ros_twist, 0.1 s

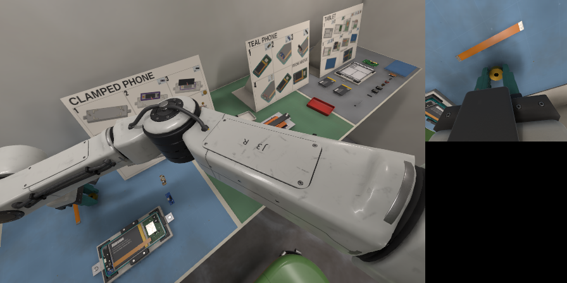R 833 404 16, 0 0 -100, 97 -26 0, 26. Base. Head -35 55. Camera 501 154 517, 47 -33 -82, -57 -82 0

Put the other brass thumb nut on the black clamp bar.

twist: {linear: {x: 0.005, y: 0.002, z: 0.109}, angular: {x: 0.00, y: 0.00, z: 0.00}}
gripper: {position: 0.000}
cmd_vel: {linear: {x: 0.000, y: 0.000}, angular: {z: 0.00}}
head: {pan: 0.00, tilt: 0.00}
